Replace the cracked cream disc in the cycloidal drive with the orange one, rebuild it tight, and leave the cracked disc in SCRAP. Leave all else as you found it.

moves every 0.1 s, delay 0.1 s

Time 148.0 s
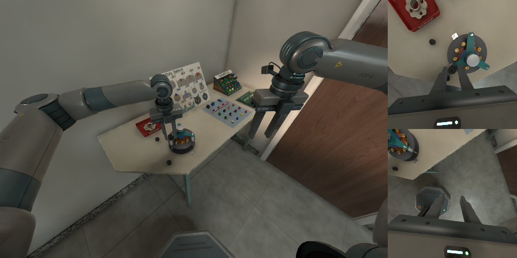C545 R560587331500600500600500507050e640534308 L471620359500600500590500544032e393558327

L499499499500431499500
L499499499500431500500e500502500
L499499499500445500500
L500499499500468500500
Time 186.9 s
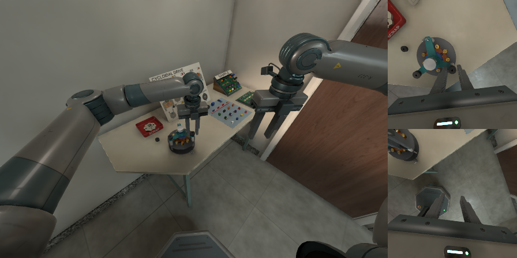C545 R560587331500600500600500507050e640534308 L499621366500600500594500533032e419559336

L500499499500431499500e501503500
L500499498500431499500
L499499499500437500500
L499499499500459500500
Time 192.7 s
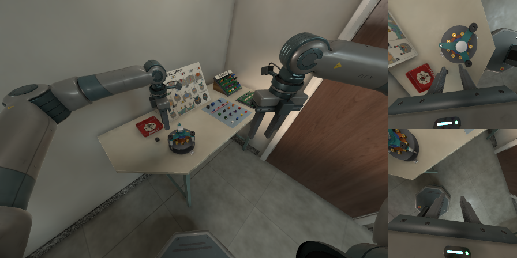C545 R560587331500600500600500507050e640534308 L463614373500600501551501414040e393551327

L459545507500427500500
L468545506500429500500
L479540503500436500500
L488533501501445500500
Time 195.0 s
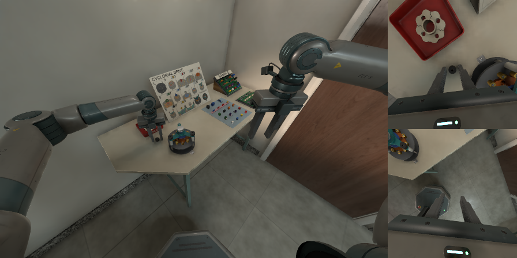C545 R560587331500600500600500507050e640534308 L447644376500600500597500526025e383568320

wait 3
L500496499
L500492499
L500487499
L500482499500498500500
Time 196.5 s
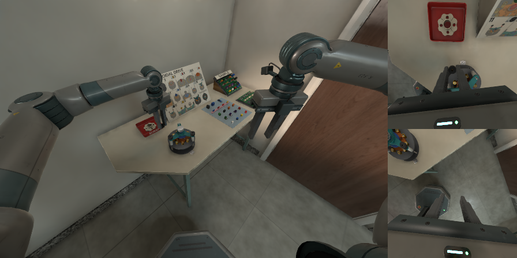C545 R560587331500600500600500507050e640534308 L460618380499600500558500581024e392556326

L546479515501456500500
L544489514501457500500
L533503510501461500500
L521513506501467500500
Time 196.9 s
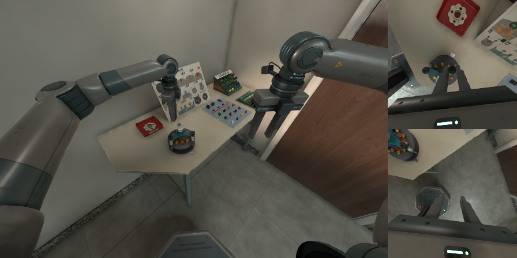C545 R560587331500600500600500507050e640533308 L476611385499600500508501600024e407551333

L509515502501479499500
L503510500501490499500
L499505499
hold
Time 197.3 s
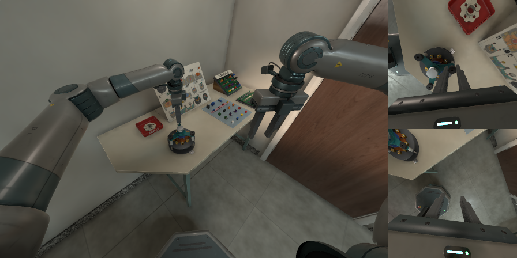C545 R560587331500600500600500507050e640533308 L480616387500600500484500599024e413554334

hold
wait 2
L499500499
L499502499
L499505499
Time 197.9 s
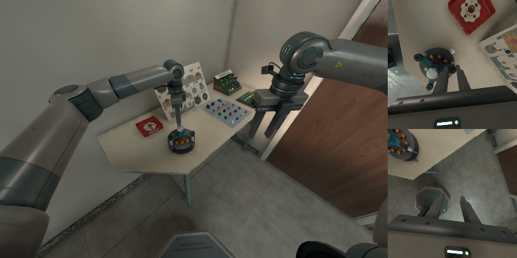C545 R560587331500600500600500507050e640534308 L480616387500600500484499599024e412555334

L499506498
L499506498e501502500
L499505499e501501500
L499504499
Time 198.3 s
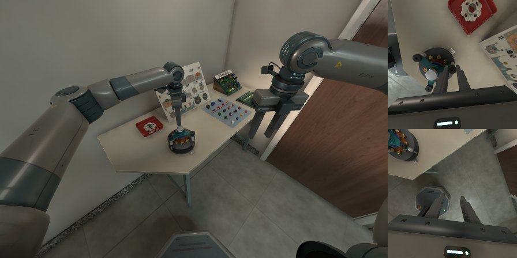C545 R560587331500600500600500507050e640533308 L480618386500600500484500599024e412556334

L499503499
hold
hold
L499500499500523500500
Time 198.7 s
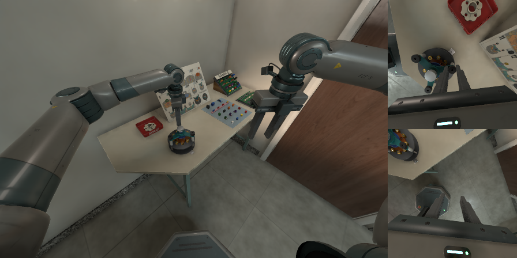C545 R560587331500600500600500507050e640534308 L479620387500600500484499599024e412556334

L499500499499547500500
L499500499500564500500e504499502
L499500499500568500500
L499500499500569500500
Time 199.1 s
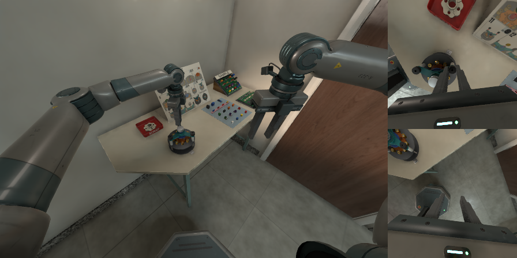C545 R560587331500600500600500507050e640534308 L479620387500600500528500596024e412556334

L499500499499569500500e502499500
L499500499500569500500
L499500499500569500500
L499500499500570500500e503500501
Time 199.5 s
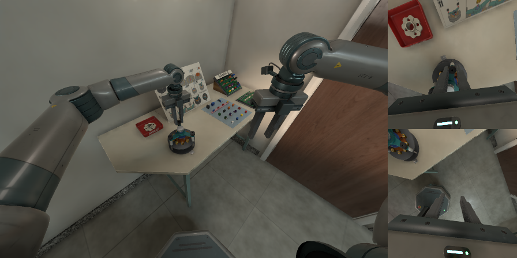C545 R560587331500600500600500507050e640534308 L479620387500600500591500543024e412556334

L499500500500570501500
L499500500500569500500
L499500500500569500500e503498501
L499500500500569500500
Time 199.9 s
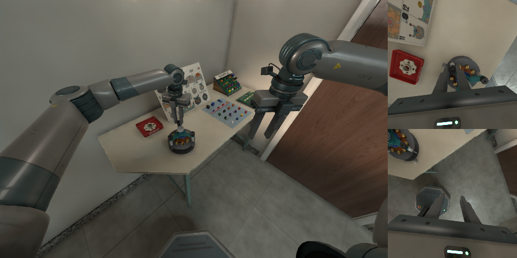C545 R560587331500600500600500507050e640534308 L479621387500600500591500459024e412556334

L500500500500569500500
L500500500500569500500
L500500500500569500500e502499500
L500500500500569500500
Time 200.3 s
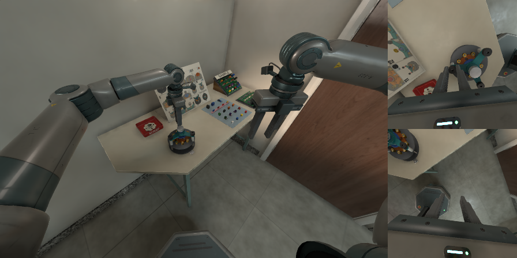C545 R560587331500600500600500507050e640534308 L480620387500600500530500405024e412555335

L500500500500569500500
L500500499500569500500
Re498501501 L500500499500570500500e502499501
L500500499500570500500
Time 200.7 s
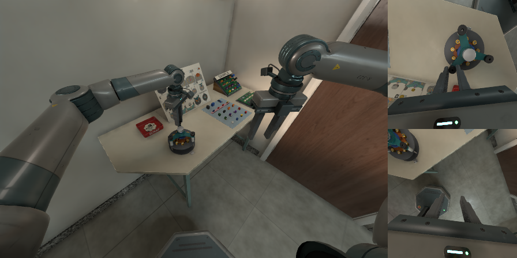C545 R560588331500600500600500507050e640534308 L480621387500600500448500415024e412555335

L500500499500569500500
L500500499500569500500
L500500499500569500500e503499501
L500500499500566500500
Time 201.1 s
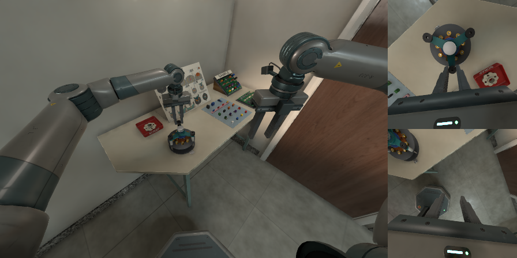C545 R560587331500600500600500507050e640533308 L480620387500600500401500483024e412554334

L500500499500531500500
L500500499500485500510
L500500499500449500509e503501501
L499500499500434500500
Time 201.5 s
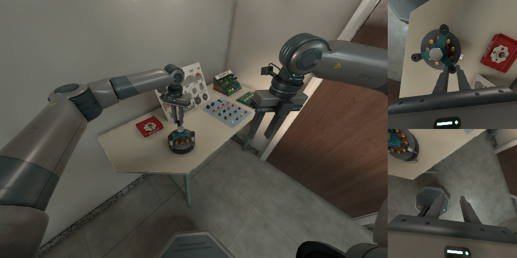C545 R560587331500600500600500507050e640534308 L480621387500600500404500527029e412554334

L499499499500431500500
L499498499501431500500
L499499499501431500500e501501500
L499499499500431500500
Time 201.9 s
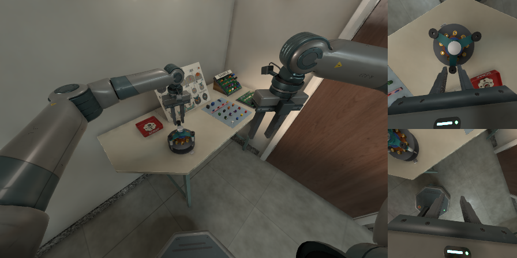C545 R560587331500600500600500507050e640533308 L480620387500600500415500448033e412554334

L499499499500431500500
L499500499500431500500e503501501
L499499499500431500500
L499499499500431500500
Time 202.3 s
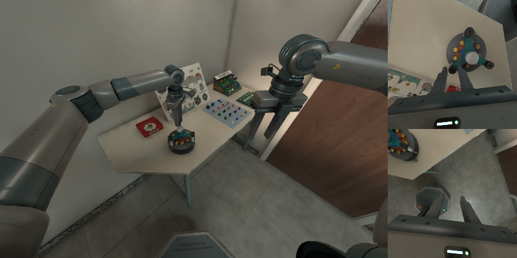C545 R560588331500600500600500507050e640534308 L480621387500600500483500401033e412555334

L499499499500430500500
L499499499500430500500e503500501
L500499499500431500500
L499499499500431500500
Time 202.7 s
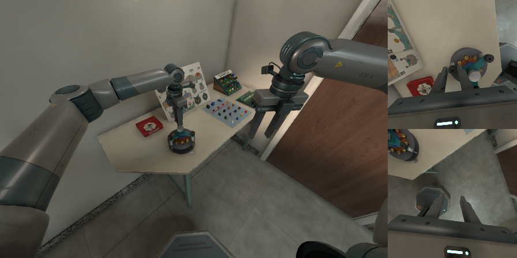C545 R560587331500600500600500507050e640533308 L480620387500600500564500423033e412555334

L500499498500431500500
L499499499501431500500
L499499499501431500500e501502500
L499499499500431500500
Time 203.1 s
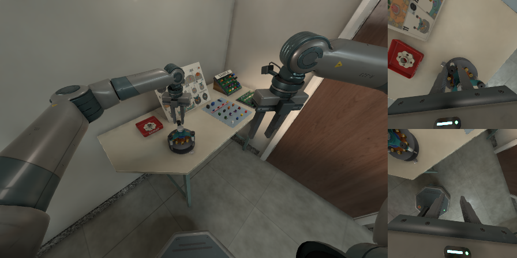C545 R560587331500600500600500507050e640533308 L480620387500600500599500486033e412555334

L499499499500431500500
L499499498500431500500e503502501
L499499499501431500500
L499499499501431499500
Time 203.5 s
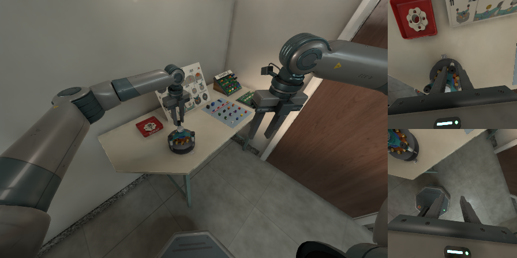C545 R560587331500600500600500507050e640533308 L480621387499600500568501573033e413556334

L499499499501431499500e500502500
L499499499500445499500
L499499499500468500500
hold
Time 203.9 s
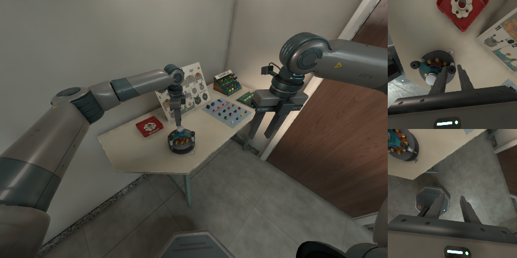C545 R560587331500600500600500507050e640533308 L480621387500600500494500600033e412557334

hold
hold
L500499499500504500468
L500498499500524500500
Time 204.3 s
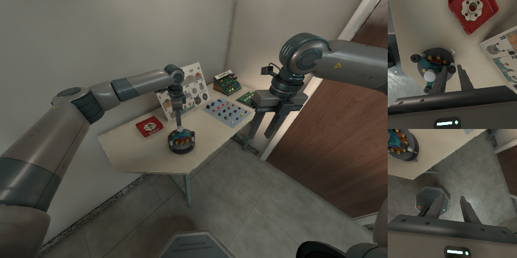C545 R560587331500600500600500507050e640533308 L479621387500600500483500599033e412557334

L499498499500546500500
L499498499500563500500e501499500
L499498499500568500500
L499498499500569500500
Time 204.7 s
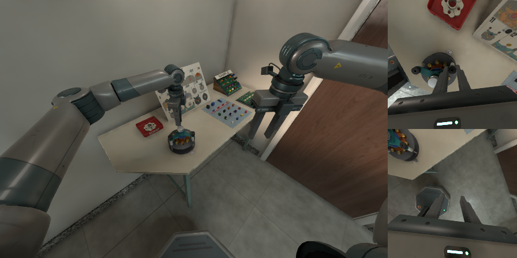C545 R560587331500600500600500507050e640533308 L480621387500600500528500596024e412557334

L499498499500569500500e502496501
L500498499500569500500
L500498499500569500500
L500498499500569500500
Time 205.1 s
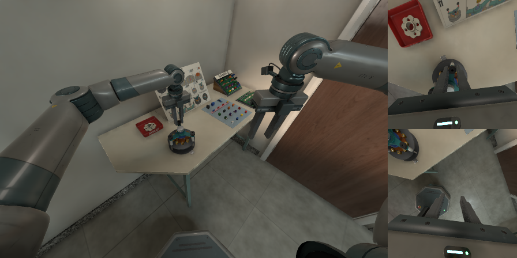C545 R560587331500600500600500507050e640533308 L480621387500600500591500542024e412555334

L500498499500570500500e503498501
L500498499500570500500
L500498499500569500500
L500498499499569500500
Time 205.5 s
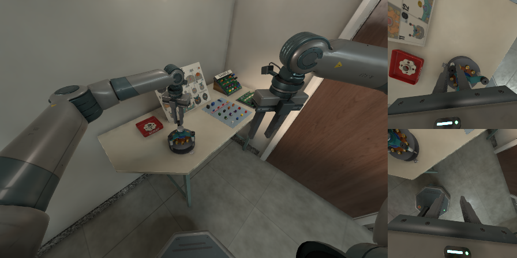C545 R560587331500600500600500507050e640533308 L480621387500600501591500459024e412555334

L500498499500569500500e503499501
L500498499500570500500
L500498499500569500500
L500498499500569500500e503499501
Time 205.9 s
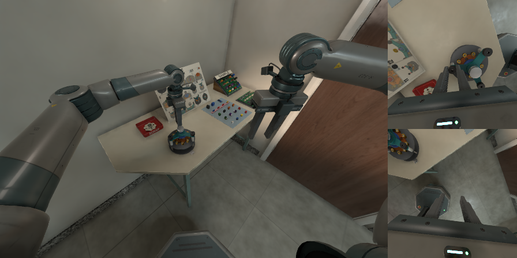C545 R560587331500600500600500507050e640533308 L480621387500600500530500404024e412555334

L500498499500569500500
L500498499500570500500
L500498499500570500500e503499501
L500498499500569500500
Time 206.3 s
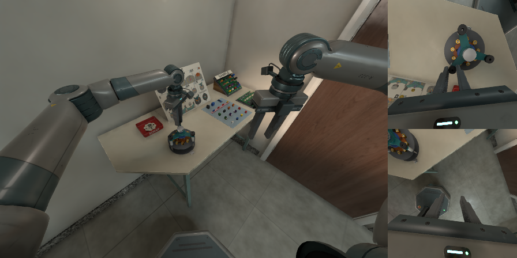C545 R560587331500600500600500507050e640533308 L480621387500600500448500415024e412555334

L500498499500569500500
L500498499500569500500e503499501
L500498499500569500500
L500498499500566501500
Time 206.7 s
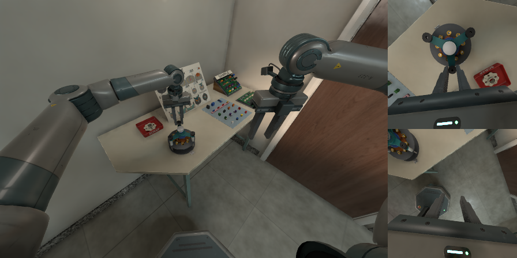C545 R560588331500600500600500507050e640534308 L480621387500600500404500473024e412555334

L500498499500531501500
L500498499500485500510e503498501
L500498499500449500508
L499498499500434500500
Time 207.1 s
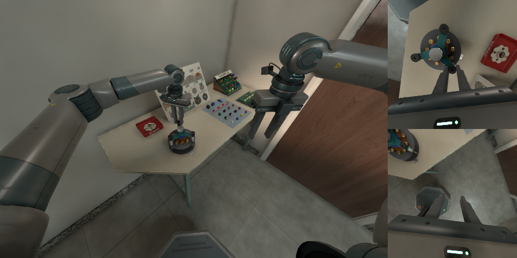C545 R560587331500600500600500507050e640533308 L480621387500600500404500527029e412554334

L498499499500431500500
L498499499500431500500e502500501
L499499498500431500500
L499499498500431500500
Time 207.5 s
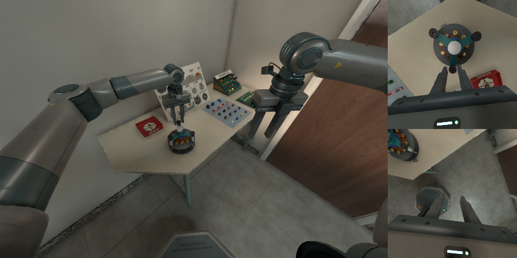C545 R560587331500600500600500507050e640533308 L480620387500600500415500448032e412554334

L499499499500431500500
L499499499500431500500
L499499499500431500500e503500501
L500499499500431500500
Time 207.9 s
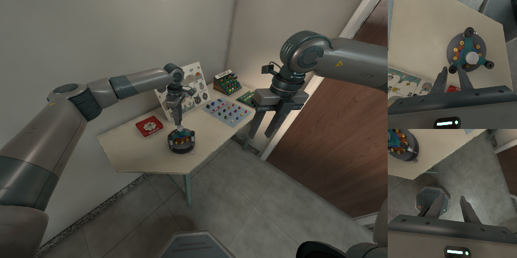C545 R560586331500600500600500507050e640533308 L479620387500600500483500401032e412554334

L499499499500430500500
L499499499500430500500
L499499499500431500500e502502500
L499499499500431500500
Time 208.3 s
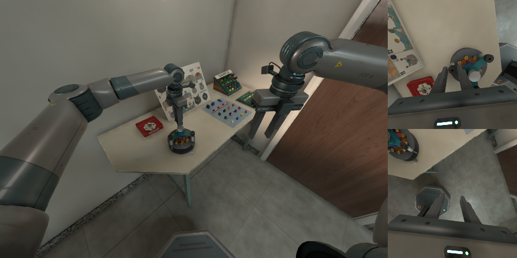C545 R560587331500600500600500507050e640533308 L480620387500600500563500423032e412555334

L499499499500431500500
L499500498500431500500e503503501
L499499499500431500500
L499499499500431500500
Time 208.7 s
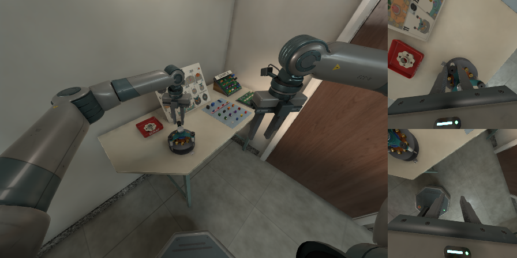C545 R560588331500600500600500507050e640534308 L480621387500600500599500486032e412557334

L499499499500431500500e500501499
L499499498501431500500
L499499499501431500500
L500499499501431500500e500503499
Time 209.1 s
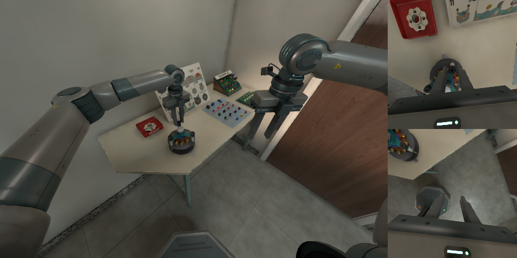C545 R560588331500600500600500507050e640534308 L479621387499600500568500573032e412556334

L500499499500431499500
L500499499500445499500
L499499499500468500500
hold
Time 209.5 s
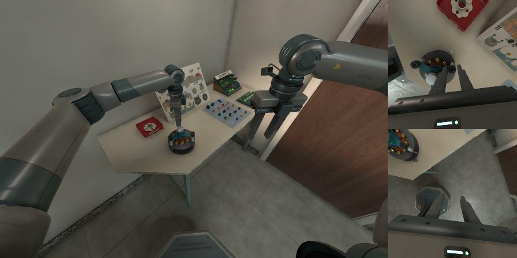C545 R560588331500600500600500507050e640534308 L480621387500600500494500600032e412558334

hold
hold
L499499499500504499468
L499499499500524499500
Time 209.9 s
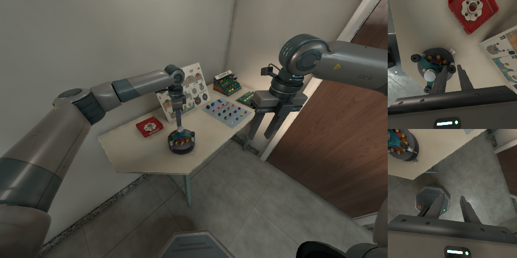C545 R560588331500600500600500507050e640534308 L480621387499600500483500599032e413558334

L499499499500546499500e500498500
L499499499500562500500
L499499499500568500500
L499499499500569500500e501499500
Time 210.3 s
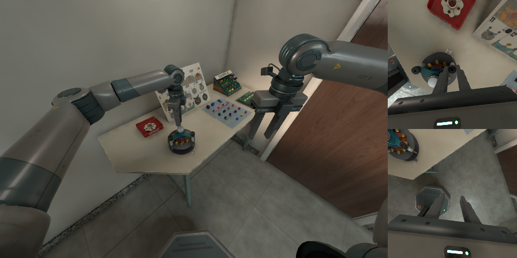C545 R560588331500600500600500507050e640534308 L480621387500600500528500596024e412557334

L499499500500569500500
L499499500500569500500
L499499500500570500500e503499501
L499499500500570500500
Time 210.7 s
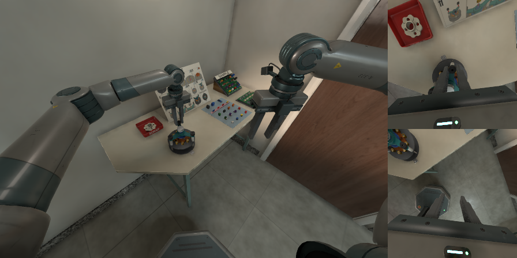C545 R560587331500600500600500507050e640533308 L480621387500600500590500543024e412556334

L499499500500569500500e501496500
L499499500500569500500
L500499500500569500500
L500499500500569500500
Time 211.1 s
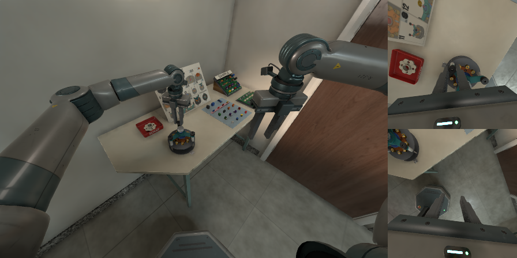C545 R560588331500600500600500507050e640534308 L479621387500600500591500460024e412556334

L500499500500569500500e503498501
L500499500500569500500
L500499500500570500500
L500499499500570500500
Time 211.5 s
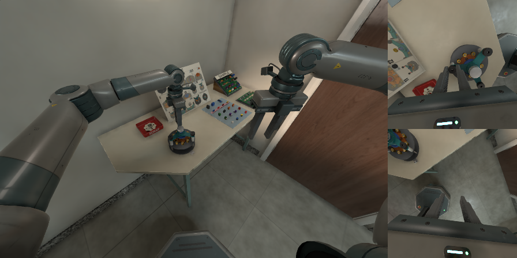C545 R560587331500600500600500507050e640534308 L479621387500600500530500405024e412555334

L500499499500569500500e501499500
L500499499500569500500
L500499499500569500500
L500499499499570500500
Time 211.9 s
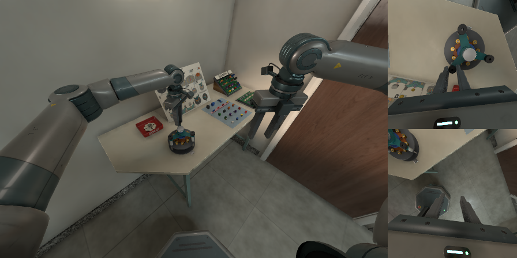C545 R560587331500600500600500507050e640533308 L479621387500600501448500415024e412555334

L500499499499569500500e502499500
L500499499500569500500
L500499499500569500500
L500499499500566500500
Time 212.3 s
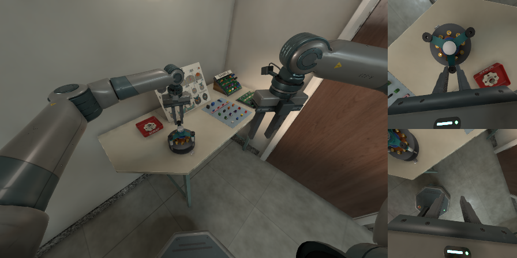C545 R560587331500600500600500507050e640533308 L480621387500600500401500483024e412554334

L500499499500531500500e503498501
L499499499500485500510
L499499499500449500508
L499499499500435500500
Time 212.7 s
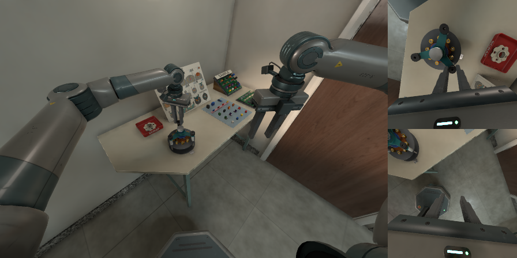C545 R560587331500600500600500507050e640533308 L480620387500600500404500527029e412553334

L499499499500431500500e503501501
L499499498500431500500
L499499498500431500500
L499500498500431500500
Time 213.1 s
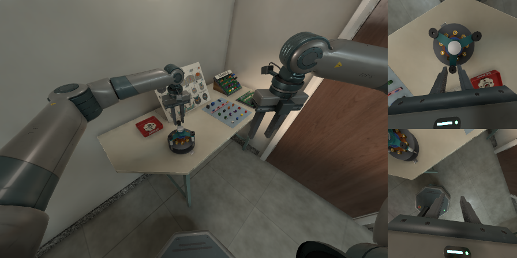C545 R560587331500600500600500507050e640533308 L480621387500600500415500448032e412554334

L499499499500431500500e503502501
L499499499500431500500
L499498499500431500500
L499499499500431500500e503500501
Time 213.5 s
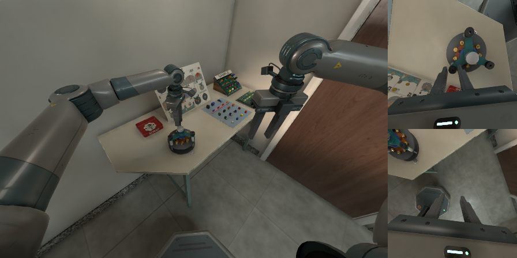C545 R560587331500600500600500507050e640533308 L480621387500600500473500404032e412555334

L499499499500431500500
L499499499500430500500
L500499499500430500500
L500499499500431500500e502503500
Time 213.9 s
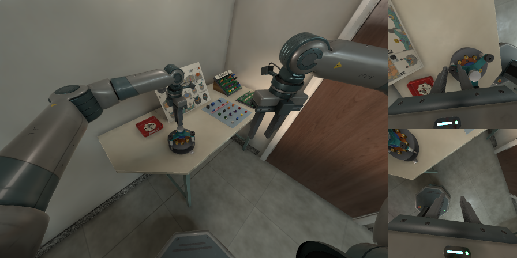C545 R560587331500600500600500507050e640533308 L479621387500600500554500416032e412555334

L499499499500431500500
L499499499500431500500e501499500
L499499499500431500500
L499499499500431500500
